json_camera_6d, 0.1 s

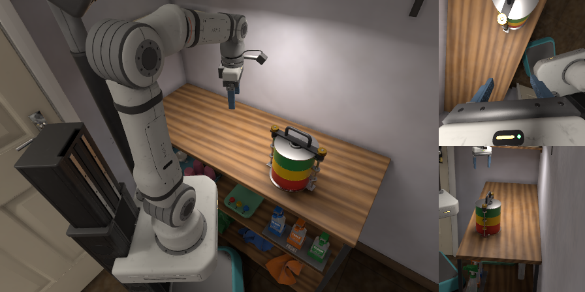R 50 -163 837, 7 71 70, -21 69 -69, 80. Base. Camera 810, -7 -71 -70
{"arm": {"position": [0.050, -0.163, 0.837], "rotation": [0.975, 0.099, -0.197, -0.210, 0.692, -0.690], "gripper": 0.080}, "base": [0.000, 0.000, 0.000]}

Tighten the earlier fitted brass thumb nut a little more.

{"arm": {"position": [0.044, -0.165, 0.836], "rotation": [0.976, 0.103, -0.194, -0.210, 0.692, -0.691], "gripper": 0.080}, "base": [0.000, 0.000, 0.000]}
